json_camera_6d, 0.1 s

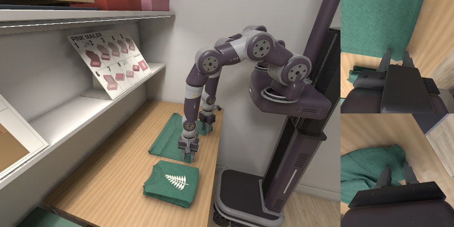R 227 104 1046, 4 86 51, 60 39 -70, 36. L 93 230 846, 4 86 51, 95 14 -29, 35. Base. Camera 1410, -4 -86 -52
{"right": {"position": [0.227, 0.104, 1.046], "rotation": [0.800, -0.334, 0.498, 0.599, 0.393, -0.698], "gripper": 0.036}, "left": {"position": [0.093, 0.230, 0.846], "rotation": [0.323, -0.495, 0.807, 0.946, 0.137, -0.295], "gripper": 0.035}, "base": [0.000, 0.000, 0.000]}

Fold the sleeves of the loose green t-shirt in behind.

{"right": {"position": [0.227, 0.106, 1.047], "rotation": [0.800, -0.335, 0.498, 0.599, 0.392, -0.698], "gripper": 0.030}, "left": {"position": [0.094, 0.232, 0.847], "rotation": [0.322, -0.496, 0.806, 0.946, 0.136, -0.295], "gripper": 0.030}, "base": [0.000, 0.000, 0.000]}
